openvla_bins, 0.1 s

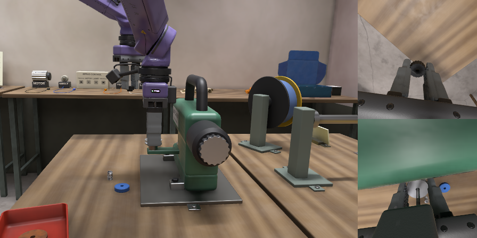R -56 41 670, -3 98 19, 13 19 -97, 36. L -157 -108 975, -3 98 19, -75 11 -66, 25. Base. Camera 262, 3 -98 -19

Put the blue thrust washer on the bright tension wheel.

128 129 128 128 128 128 130 128 128 128 128 128 128 0 128 128 128
